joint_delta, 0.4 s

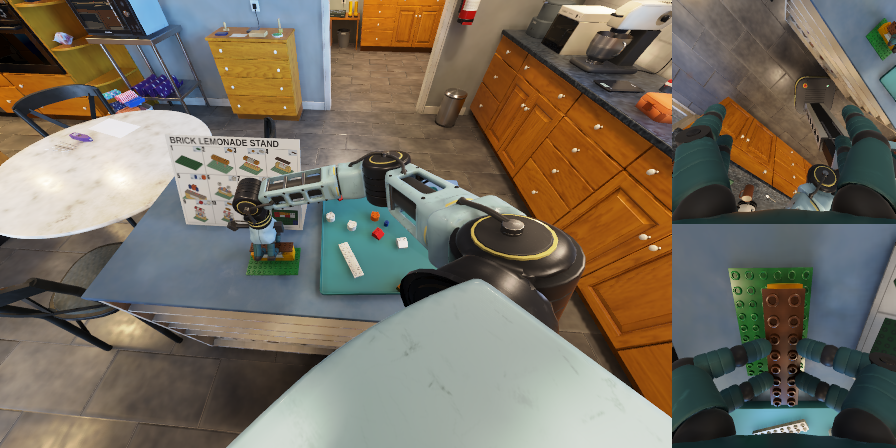R joints 67 32 -86 82 -109 79 -87, 506 -139 58, 0 0 -100, 75 -66 0, 20, tips 19 -18 109, 19 18 108, -19 18 108, -19 -18 109. L joints 2 135 27 87 139 -113 108, 355 355 564, 0 0 -100, 0 -100 0, 112, tips 19 66 131, 19 -66 131, -19 -66 131, -19 66 131. Torso joints 804. Base. Head -41 52. Camera 110 -48 646, 46 -40 -79, -66 -75 0

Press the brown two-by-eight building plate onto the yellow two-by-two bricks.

R495528499530498497504485t500502498i500495497m500495497r500506496 B500500500 E501500
